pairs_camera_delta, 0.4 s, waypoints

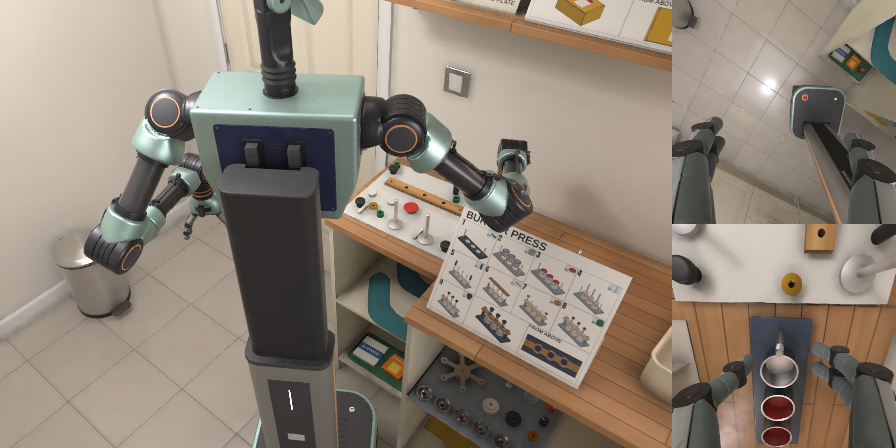R 489 -20 1677, 4 75 66, 55 -57 61, 61, tips 0 -40 146, 12 38 147, -12 39 147. L -353 30 1605, 3 75 66, 99 6 -11, 126, tips 0 75 145, 12 -74 147, -12 -74 147. Base. Camera 1203, -3 -75 -66

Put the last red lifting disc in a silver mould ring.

R: position x=-111 y=-60 z=+73 rotation rx=-0.2 ry=-7.7 rz=-6.0 grip=+1 thumb thumb_x=+0 thumb_y=+0 thumb_z=+0 index index_x=+0 index_y=+0 index_z=+0 middle middle_x=+0 middle_y=+0 middle_z=+0 | L: position x=+0 y=+0 z=+0 rotation rx=-0.1 ry=+0.0 rz=+0.0 | base forward=+0 left=+0 turn_left=+0.0
